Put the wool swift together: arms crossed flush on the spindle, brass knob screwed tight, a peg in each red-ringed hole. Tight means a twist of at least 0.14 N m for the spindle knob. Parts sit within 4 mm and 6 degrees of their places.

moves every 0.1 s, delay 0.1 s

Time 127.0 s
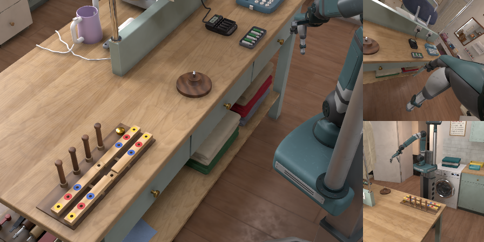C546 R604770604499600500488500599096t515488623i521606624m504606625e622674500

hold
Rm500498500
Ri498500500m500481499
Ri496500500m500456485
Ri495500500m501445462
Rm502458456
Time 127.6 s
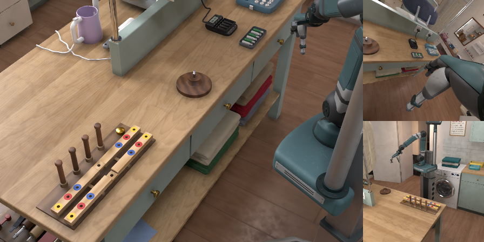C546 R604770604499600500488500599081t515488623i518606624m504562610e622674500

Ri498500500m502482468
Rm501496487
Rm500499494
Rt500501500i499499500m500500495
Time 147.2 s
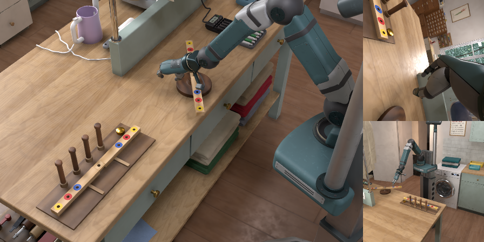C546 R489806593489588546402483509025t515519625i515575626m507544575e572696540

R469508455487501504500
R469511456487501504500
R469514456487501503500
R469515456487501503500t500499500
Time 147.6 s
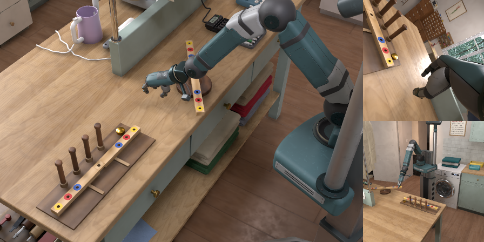C546 R477810575485594529403481514025t515519625i515575626m507544575e566699535

R468515456488502502500
R468515457488502502500
R469515457488502502500
R469515456487503502500
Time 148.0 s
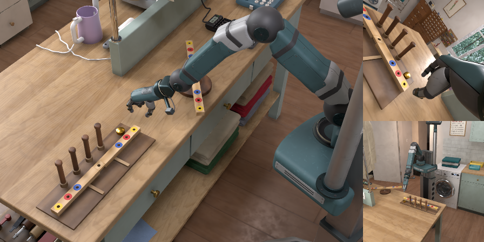C546 R464817557484598513404481520026t515519625i515575626m507544575e557705530

R469515457487504501500
R469515458486505500500
R470513463485508500500
R472511468484510500500i500501500
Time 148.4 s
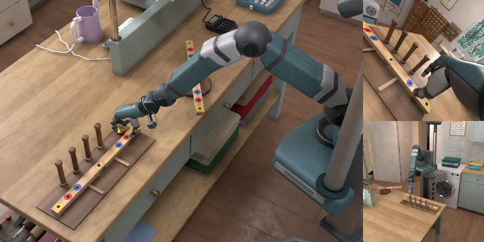C546 R451823540484599495406486531026t515519625i515575626m507544575e550714524

R475509474484511500500
R478507478485512500500
R481505483487511500500
R485504488489510500500
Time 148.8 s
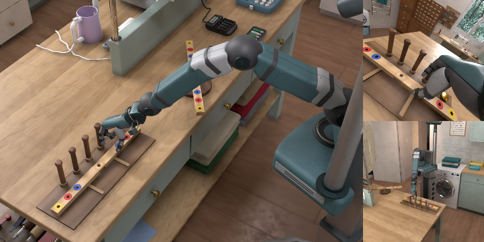C546 R442826530482596477412495548026t515519625i515576626m507544575e545721521

R490503492492507500500
R494501495495504500500
R498500498498502500500
hold
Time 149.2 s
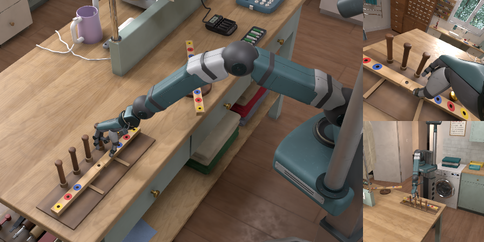C546 R439827527481594471416500554026t515519625i515576626m507544575e543724520

hold
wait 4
R499508498
R498517496500499500500t500501500i500499500
R497524495
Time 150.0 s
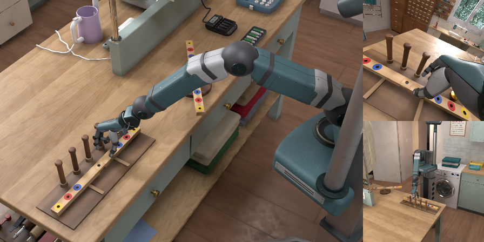C546 R439829527481594470416500554026t515519625i515576626m507544575e542726520

R497523497t500503499i500498499
R499517498t500501500i500498500
R500510500
hold
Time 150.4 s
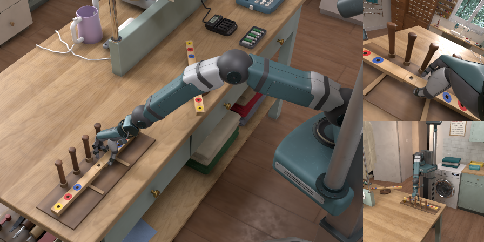C546 R438837526481594470416500554023t515520625i515574625m507544575e540732520

hold
R500500500
Rt500506500i500494500
hold
Rt500506500i500493500
